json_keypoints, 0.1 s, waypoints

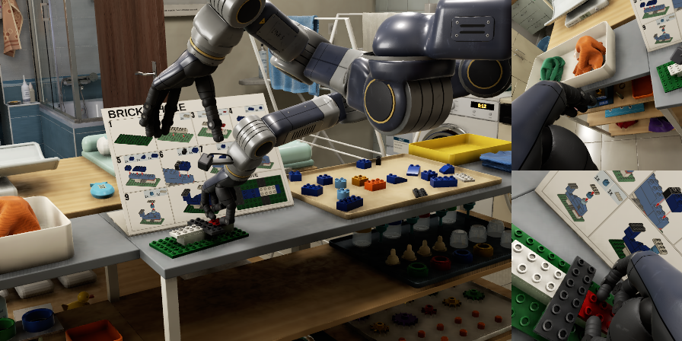R 560 73 28, 1 0 -100, 96 -28 1, 10, tips 17 29 107, 18 64 107, 7 45 62, -10 43 56, -22 42 51. L 401 334 291, 0 0 -100, -100 0 0, 96, tips 15 12 123, 21 -106 124, 4 -106 125, -13 -107 122, -28 -104 102. Base. Camera -277 1101 487, 56 -79 -25, -82 -57 -3
{"right": {"points": [559.5, 73.4, 147.7, 545.7, 77.3, 27.6, 574.4, 69.0, 27.8], "thumb": [17.1, 29.4, 106.6], "index": [17.8, 63.7, 107.3], "middle": [6.7, 44.8, 62.3], "ring": [-9.9, 42.7, 55.8], "little": [-21.8, 42.0, 50.8]}, "left": {"points": [400.9, 333.9, 411.5, 342.5, 334.0, 291.6, 458.5, 334.0, 291.3], "thumb": [15.1, 12.0, 123.1], "index": [21.1, -105.7, 124.2], "middle": [4.0, -106.2, 125.3], "ring": [-12.5, -106.9, 121.5], "little": [-28.1, -104.4, 102.2]}, "base": [0.0, 0.0, 0.000]}

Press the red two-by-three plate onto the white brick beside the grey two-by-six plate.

{"right": {"points": [560.7, 73.1, 175.3, 546.2, 77.1, 55.2, 576.5, 68.4, 55.4], "thumb": [17.1, 28.1, 106.3], "index": [17.8, 65.1, 107.4], "middle": [6.7, 44.3, 65.3], "ring": [-9.9, 41.2, 57.8], "little": [-21.4, 42.0, 50.9]}, "left": {"points": [401.3, 333.5, 411.3, 343.1, 333.7, 291.4, 459.1, 333.7, 291.2]}, "base": [-0.2, 0.0, 0.000]}
